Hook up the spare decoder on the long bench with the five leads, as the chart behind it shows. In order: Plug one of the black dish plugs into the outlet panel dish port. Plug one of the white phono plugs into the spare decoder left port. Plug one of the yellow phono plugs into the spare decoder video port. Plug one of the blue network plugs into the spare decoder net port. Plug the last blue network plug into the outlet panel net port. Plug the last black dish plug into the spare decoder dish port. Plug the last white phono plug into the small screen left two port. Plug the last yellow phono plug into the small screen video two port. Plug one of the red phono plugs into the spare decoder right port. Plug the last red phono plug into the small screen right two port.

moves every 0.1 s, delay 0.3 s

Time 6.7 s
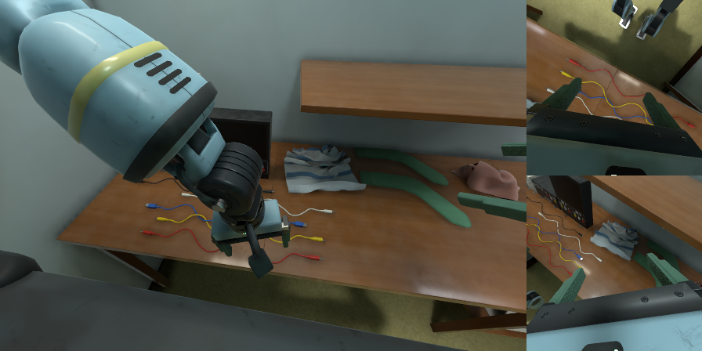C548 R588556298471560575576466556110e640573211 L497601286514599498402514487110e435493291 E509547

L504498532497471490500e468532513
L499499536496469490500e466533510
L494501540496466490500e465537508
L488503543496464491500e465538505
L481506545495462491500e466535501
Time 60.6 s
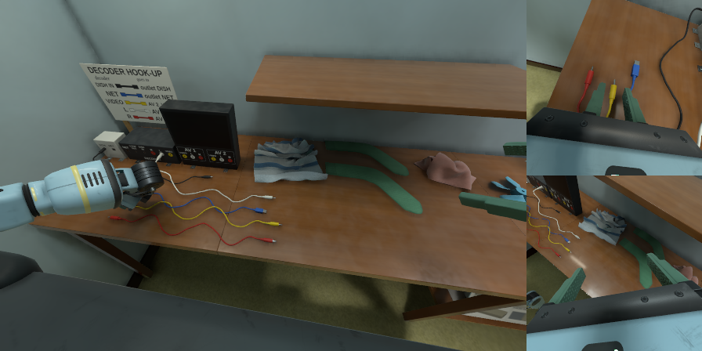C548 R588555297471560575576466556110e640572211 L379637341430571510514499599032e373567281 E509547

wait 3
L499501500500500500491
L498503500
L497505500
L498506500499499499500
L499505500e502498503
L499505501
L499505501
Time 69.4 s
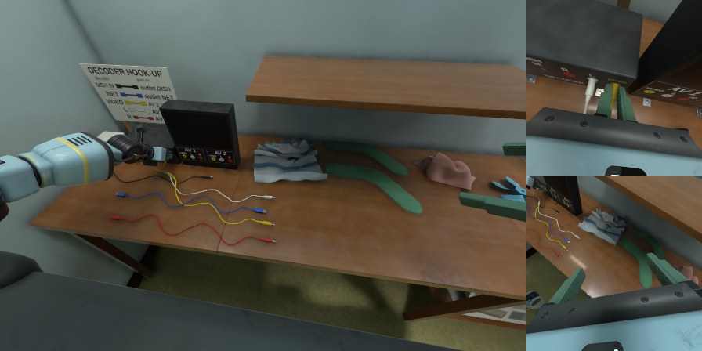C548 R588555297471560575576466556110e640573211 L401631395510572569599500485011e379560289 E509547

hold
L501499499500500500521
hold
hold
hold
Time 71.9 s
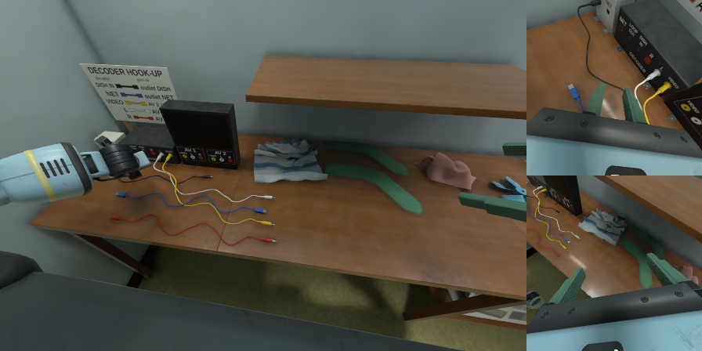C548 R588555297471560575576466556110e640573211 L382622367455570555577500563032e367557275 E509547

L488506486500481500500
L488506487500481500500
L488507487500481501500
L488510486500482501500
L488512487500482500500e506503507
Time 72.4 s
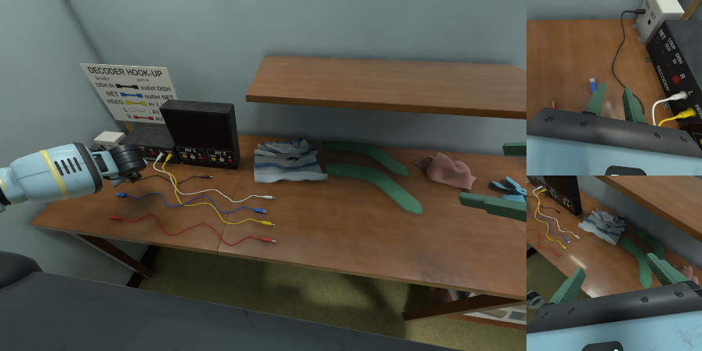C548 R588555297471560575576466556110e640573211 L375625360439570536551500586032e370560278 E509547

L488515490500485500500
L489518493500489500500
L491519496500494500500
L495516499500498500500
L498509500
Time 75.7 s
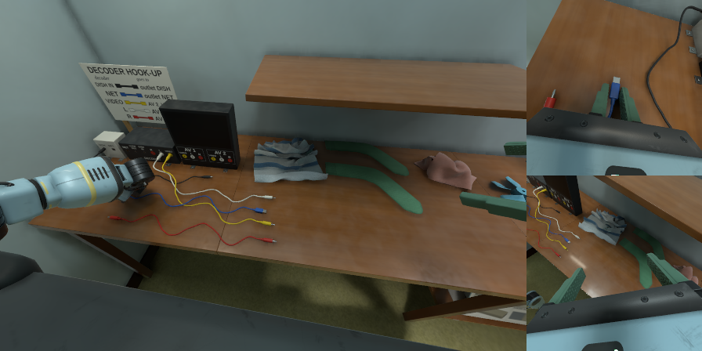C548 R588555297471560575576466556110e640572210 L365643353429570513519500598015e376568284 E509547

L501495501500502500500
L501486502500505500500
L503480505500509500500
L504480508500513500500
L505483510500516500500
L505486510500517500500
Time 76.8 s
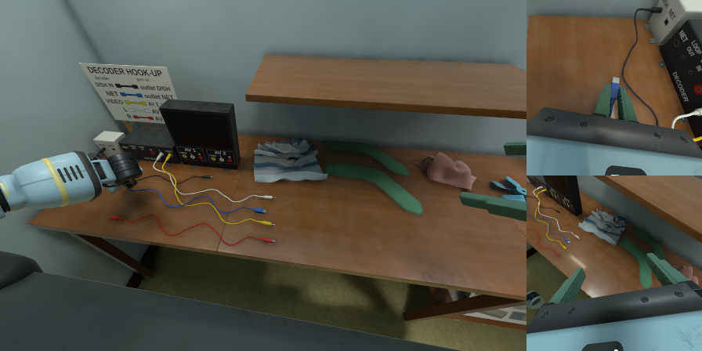C548 R588555297471560575576466556110e640572211 L368631359439569538552500585014e369562277 E509547

L507496510500518500500
L506496510500518500500
L507496510500517500500
L508497510500517499500
L508497509500517499500
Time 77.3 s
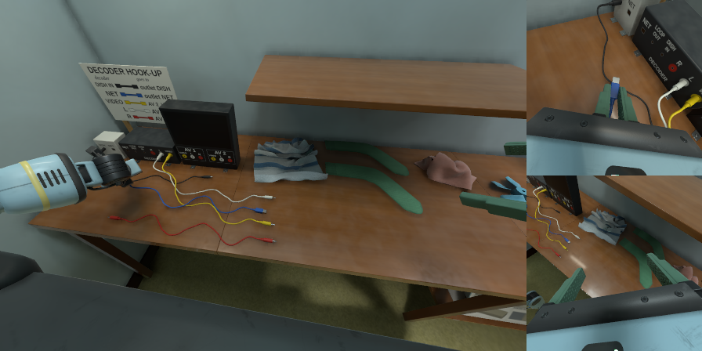C548 R588555297471560575576466556110e640572210 L372628365454569555577501564014e365559272 E509547

L506497509501517500500e496494494
L507497509501518500500
L507497508500516500500
L506498506499513500500
L504498505500510500500
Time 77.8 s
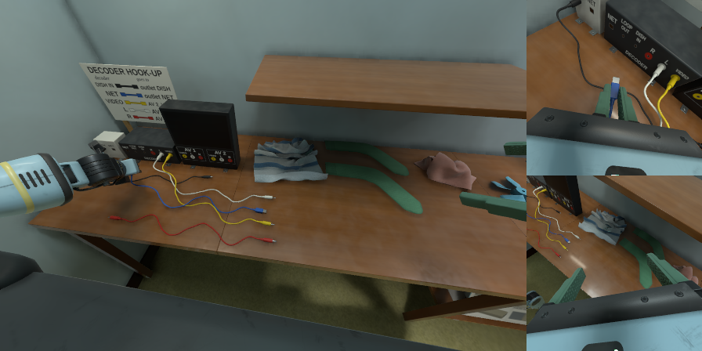C548 R588555297471560575576466556110e640572211 L376626370474569568593500536014e363557269 E509547

L503499504500507500500
L502500502500504500500
hold
hold
hold
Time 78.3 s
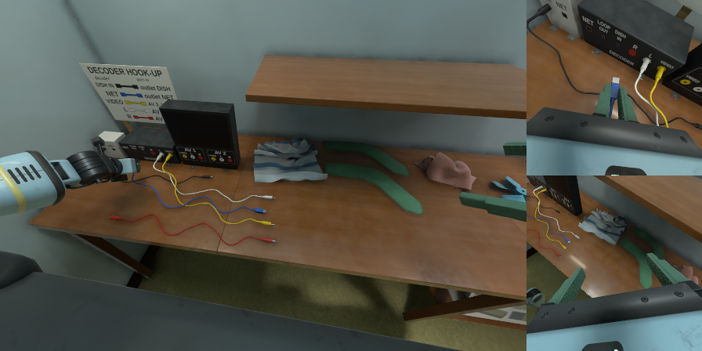C548 R588555297471560575576466556110e640572211 L379625373488569571599500516014e362556267 E509547

B501504500
B503510500
B505517500
B506523500
B507528500
B509531499
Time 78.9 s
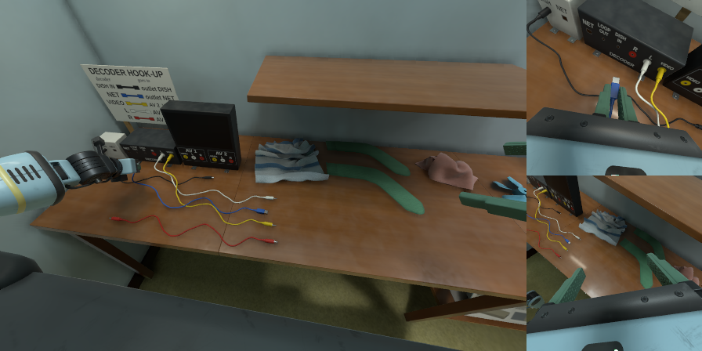C547 R588555297471560575576466556110e640572211 L379625373488569571599500516014e362556267 E509547

B509533499
B509534500
B509533500
B509531500
B508528499
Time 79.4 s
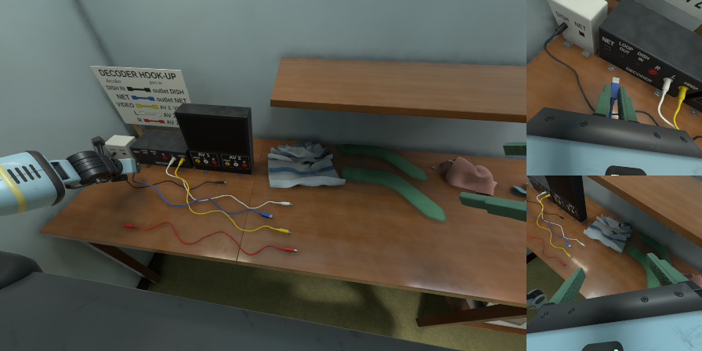C548 R588555297471560575576466556110e642572210 L379625373488569571599500516014e364556266 E509547

B506523500
B505518500
B503512500
hold
hold
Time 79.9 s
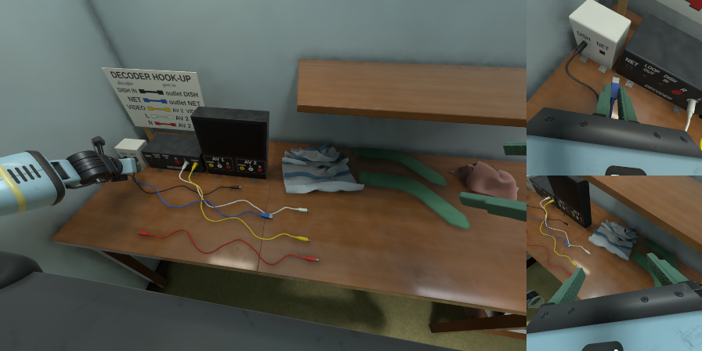C548 R588555297471560575576466556110e641572210 L379626373489569571599500516014e363556267 E509547

hold
hold
hold
hold
hold
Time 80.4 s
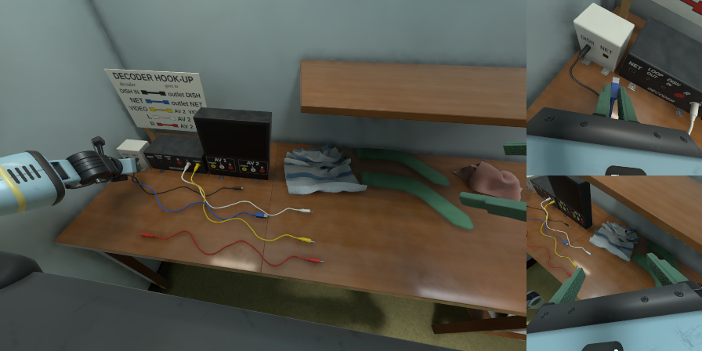C548 R588555297471560575576466556110e639572211 L379625373488569571599500516014e362556267 E509547

hold
L502502502500503500500
L504504504500507500500
L506506506499512500500
L508507508499515500500
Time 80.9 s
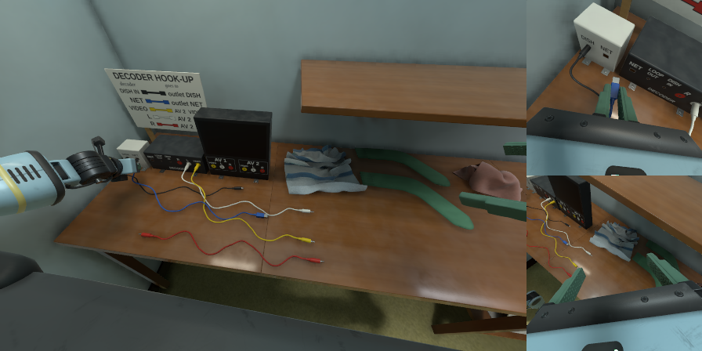C548 R588555297471560575576466556110e640572211 L379625373489569571599500515014e362556267 E509547

L508507509500514500500
L507507508500512499500
L505506508500509499500
L503505507500506500500
L502503504
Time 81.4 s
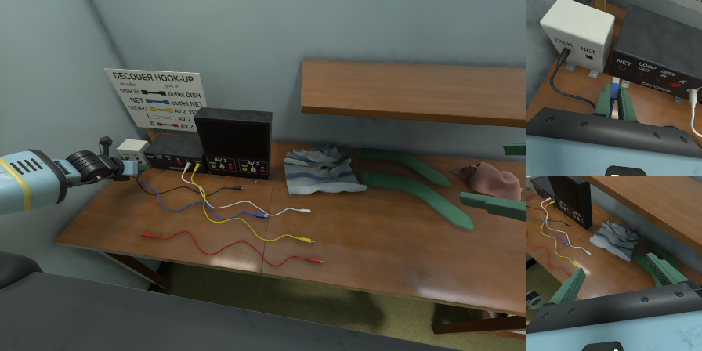C548 R588555297471560575576466556110e640572211 L383629377505570571600500493014e364557270 E509547

hold
hold
L500500500
L500500502500501500500
L500499505
L500499506
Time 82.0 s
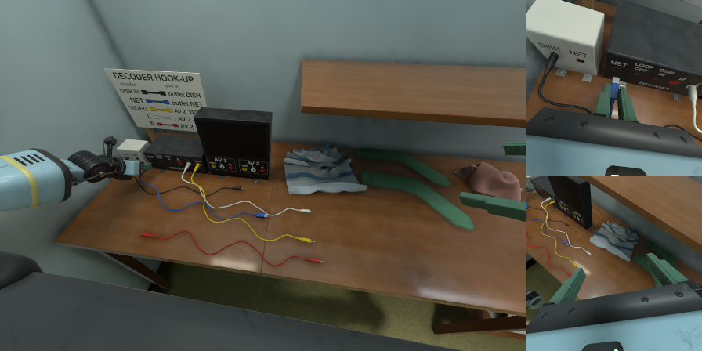C548 R588555297471560575576466556110e640572211 L384631379511570571599500485014e365557273 E509547

L501499505501500501500
L500499505
L500499505
L501500506500501500500
L501500506
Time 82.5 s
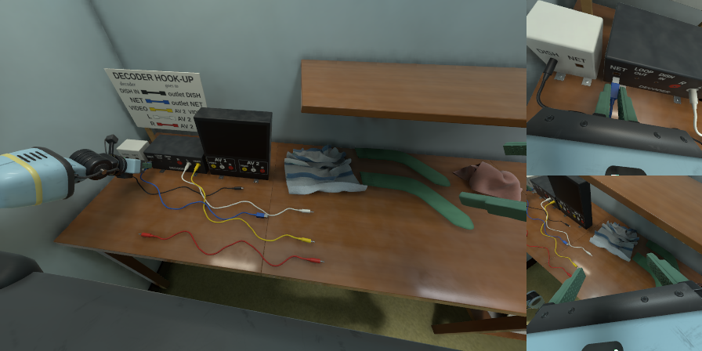C548 R588555297471560575576466556110e640572211 L384631381511569571599500484014e367557275 E509547

L501500506
L501500505
L501500506
L501500508
L502500509
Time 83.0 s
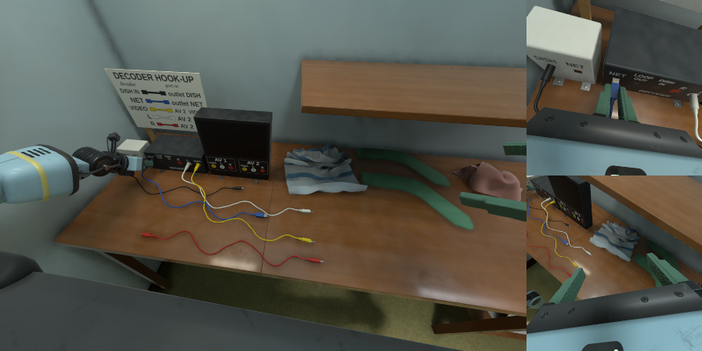C548 R588555297471560575576466556110e640572211 L385631384511569571599500484014e368558277 E509547

L502500509
L502500511
L502500512e507499509
L502500511
L500500501501500500500e498502497
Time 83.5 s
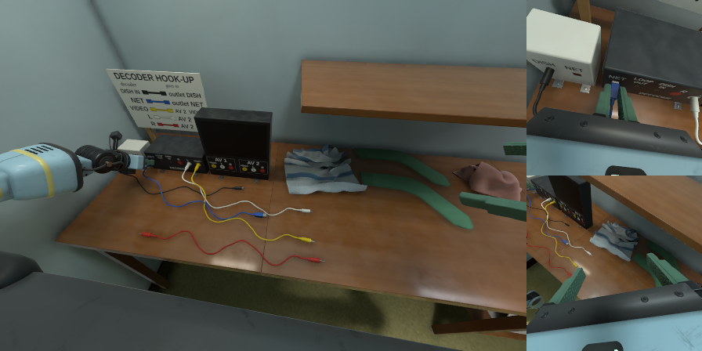C547 R588555297471560575576466556110e640572211 L385631387511570570599500484014e370558279 E509547

hold
hold
L501500502
hold
hold
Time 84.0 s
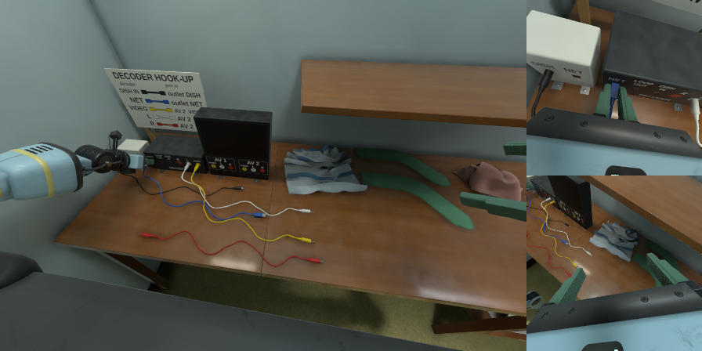C548 R588555297471560575576466556110e640572210 L385630386511570571599500484014e370558279 E509547

L501500500
L501500498
hold
hold
hold
L501500498500500500518
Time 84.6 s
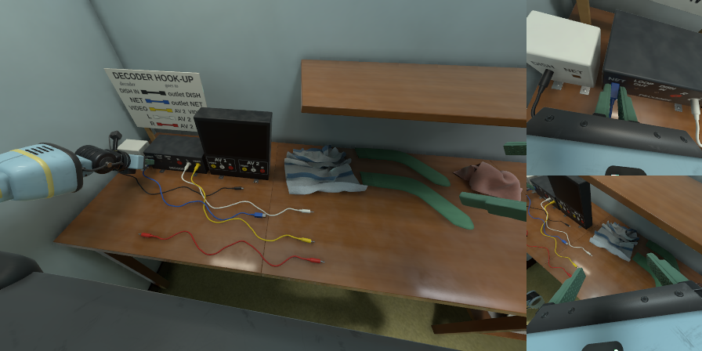C548 R588555297471560575576466556110e640572210 L385630386511569571599501484014e370558279 E509547

hold
hold
hold
L499494497
L498483491
L500475480500501500500
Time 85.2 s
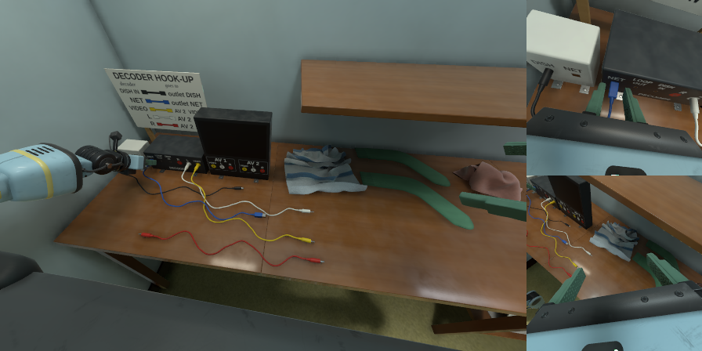C548 R588555297471560575576466556110e640572211 L385630386511569571599501484032e369558279 E509547

L505474467500504500500
L517480464500509500500
L534490468499514500500
L546498475499518500500
L550501480499520500500
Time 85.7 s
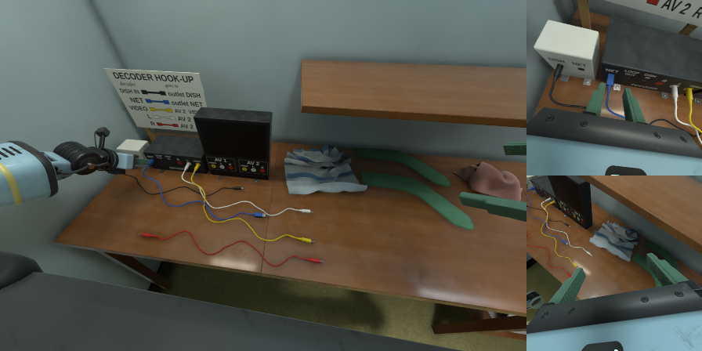C548 R588555297471560575576466556110e640572211 L386620375514569571598501480032e363554269 E509547

L550503482500520500500
L550503482500519500500e503499507
L549504482499519500500
L549502483499519500500
L549504482499519500500
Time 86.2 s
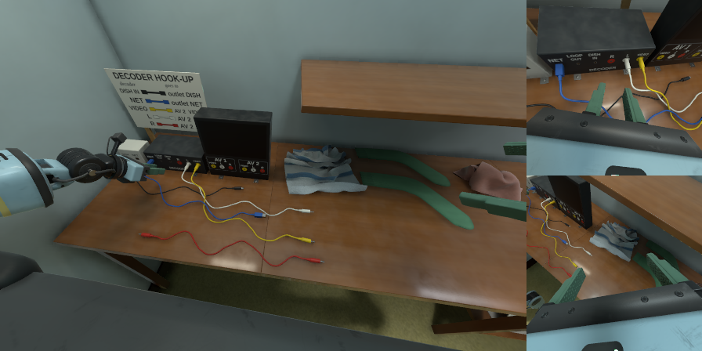C548 R588555297471560575576466556110e640572211 L410619362536570562586501449032e360553263 E509547

L548503482500520500500
L548503481499520500500
L548503481499519500500e512502519
L548503482500519500500e514502521
L547503482500519500500
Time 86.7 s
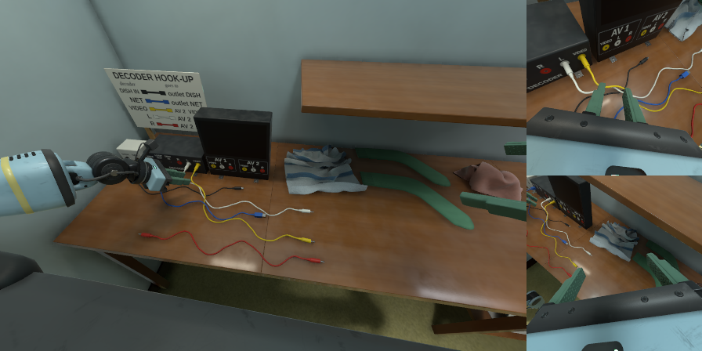C548 R588555297471560575576466556110e640572210 L436621352555571545562501422032e363554269 E509547

L546504481499519500500
L546502481499519500500
L546503481500519501500
L546504481500518501500
L547506481499518500500e528507526
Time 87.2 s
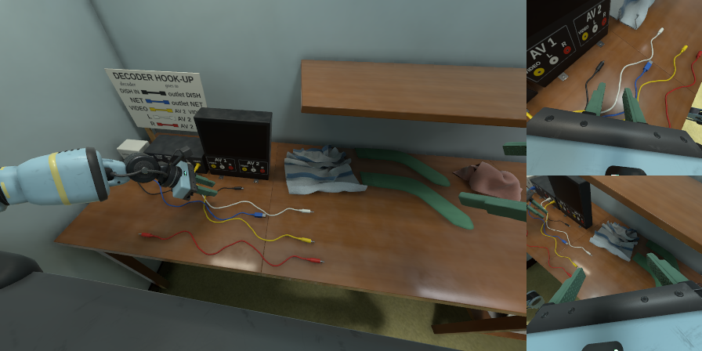C548 R588555297471560575576466556110e640572211 L462623342567571522530501405032e371557280 E509547

L548510481499519500500e533509527
L542515484500516500500
L532520488500512500500
L520522492500507500500
L511519496
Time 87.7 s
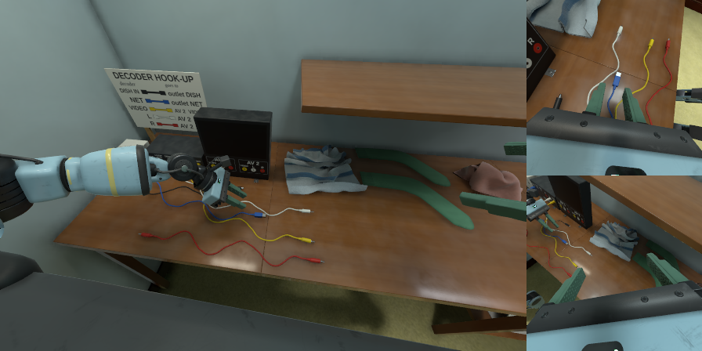C548 R588555297471560575576466556110e640572210 L488626331569572497496500400032e385561294 E509547

L504513499
L501506500
hold
hold
hold
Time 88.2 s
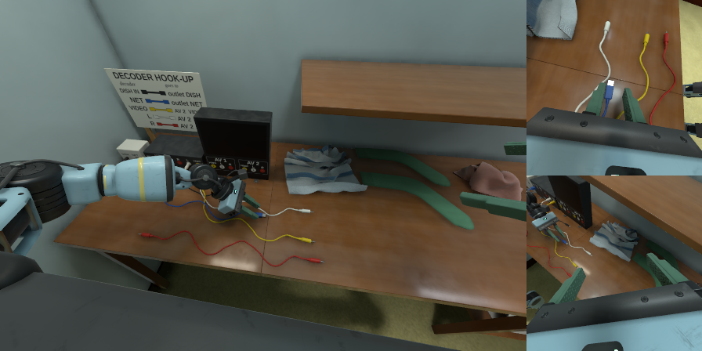C548 R588555297471560575576466556110e640572210 L496635328569572491487500401032e395568299 E509547

L500500500500500500494
L501502501
L501504502
L501505502
L501505502
L501505502500499501500
L501505502
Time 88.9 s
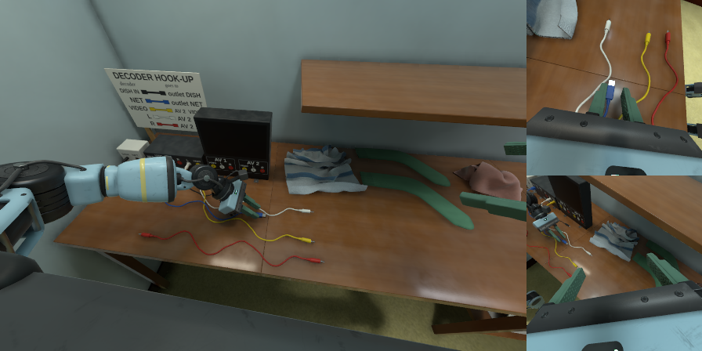C548 R588555297471560575576466556110e640572211 L496636329569572491487500401026e395569299 E509547

L501505502
L501506501
L500505500
L500505500
L500505500
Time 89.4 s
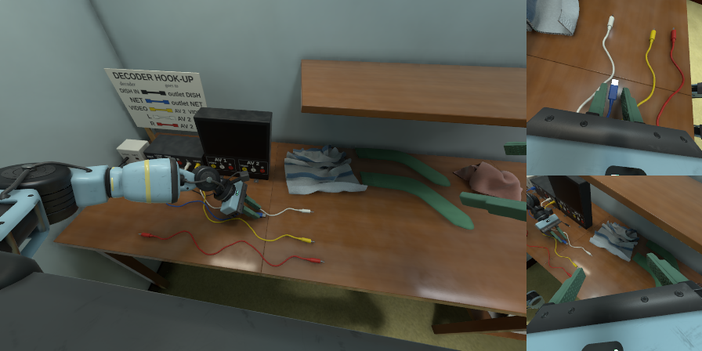C548 R588555297471560575576466556110e640572211 L496639330568572492488500401026e397570299 E509547

L500505500
L499506500
L500506500
L500500500
hold
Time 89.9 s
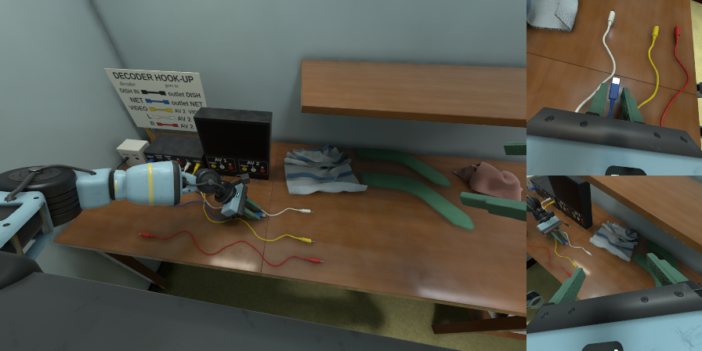C548 R588555297471560575576466556110e640572211 L496642330568572492488500401026e398572299 E509547

hold
hold
hold
hold
L500500500500500500474
hold
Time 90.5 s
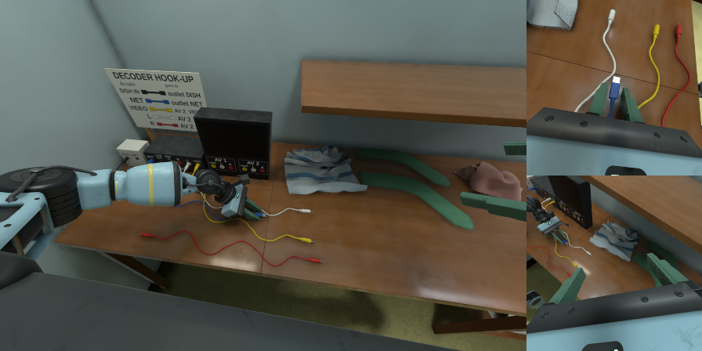C548 R588555297471560575576466556110e640572211 L496642330568572492488500401026e398572299 E509547

hold
hold
hold
L499493501499498500500
L497483502499494500500
L491473505500489500500
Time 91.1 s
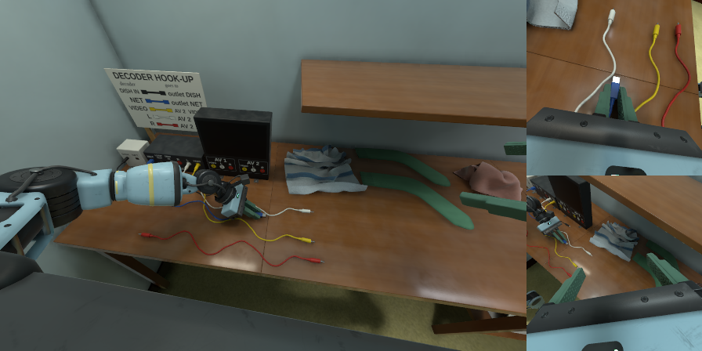C548 R588555297471560575576466556110e640572211 L496642330568572492488500401014e398572299 E509547

L483468508501486500500
L470472512500484500500
L459481515499483500500
L452491517500484500500
L449497517500486500500e471491476
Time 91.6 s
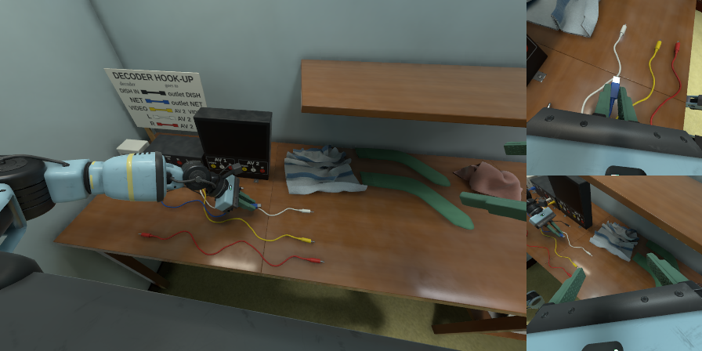C548 R588555297471560575576466556110e640572211 L491630333569573504506500400014e391564297 E509547

L449500517500486500500e474493476
L449499517500486500500e477495476
L449500517500486500500e479497475
L448500517500486500500e482496477
L448500517500486500500e484497478
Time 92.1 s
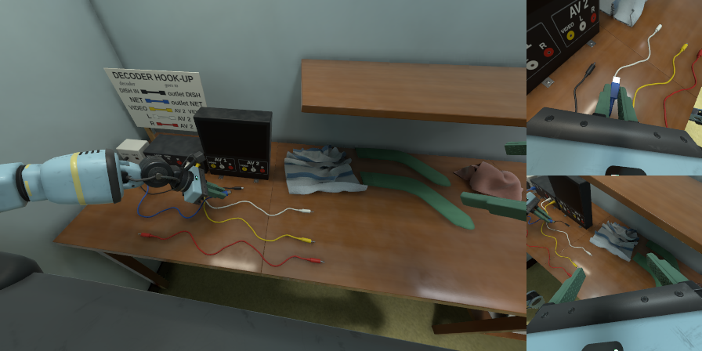C548 R588555297471560575576466556110e640572210 L464626342565572523534500406014e375557285 E509547

L448500517500486501500e486497480
L448500516500486501500e488496482
L448500516500486500500e490497484
L449499517501486500500e492498486
L448500517500486500500e494497489
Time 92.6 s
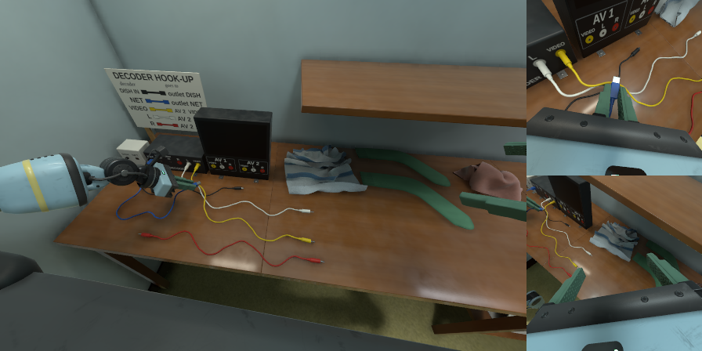C548 R588555297471560575576466556110e640572210 L436627352556573539558499418014e365556273 E509547

L448500516500486500500e495498490
L448500516500486500500
L447500516500486501500
L447500516500486501500
L448500516500486500500
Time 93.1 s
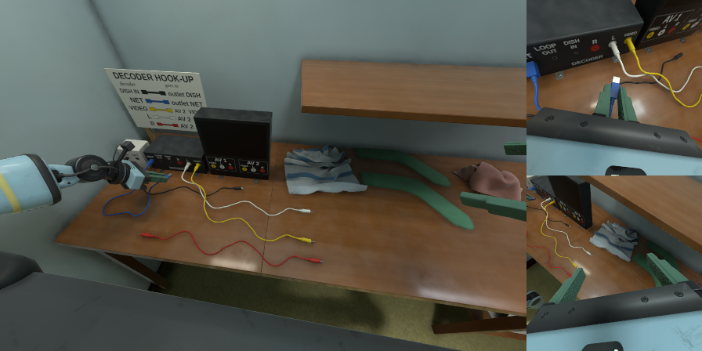C548 R588555297471560575576466556110e640572211 L408626361544572553577499436014e361555266 E509547

L448500516500485500500
L450501519500484501500
L454504522501483501500
L466507523501485501500
L481509522500487500500
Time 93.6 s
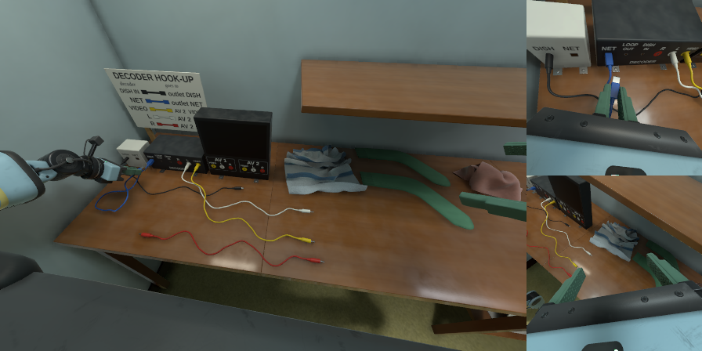C548 R588555297471560575576466556110e640572211 L379627370528573562591499459014e361556265 E509547

L493510518500489500500e512501520
L499507514500492501500
L500503509500496501500
L500502503
hold
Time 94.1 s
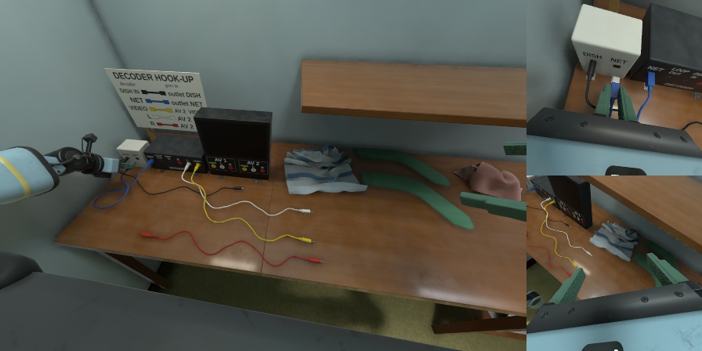C548 R588555297471560575576466556110e640572210 L367631381512573568598499483014e366558274 E509547

hold
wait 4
L501500500
hold
hold
hold
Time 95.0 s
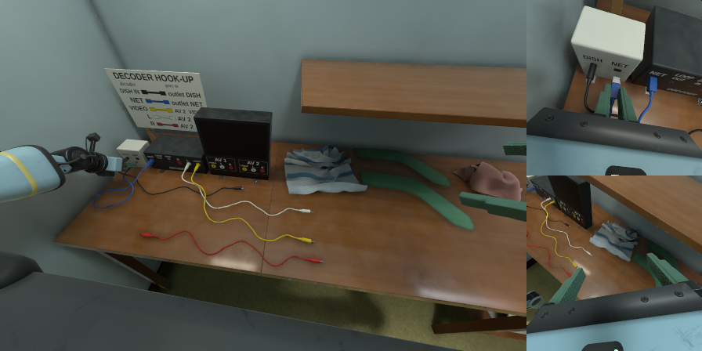C548 R588555297471560575576466556110e640572211 L367632383510573568599500485014e368558276 E509547

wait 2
L500500502
L500499504501499500500
L500498505
L500498506
L500499506
L501500505
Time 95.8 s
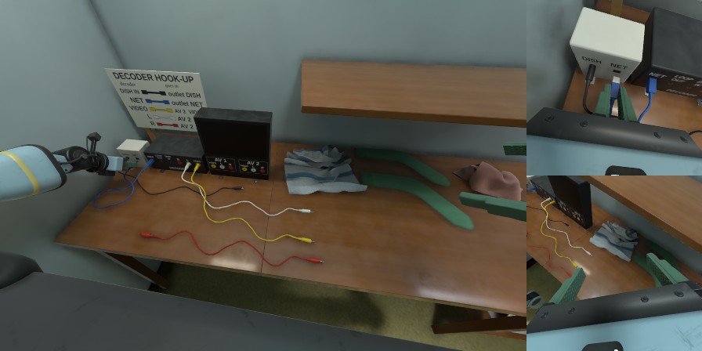C548 R588555297471560575576466556110e640572211 L367631383510573568599500485014e368558277 E509547

L501500505500499500500
L501500506
L501500506
L501500507
L501500509
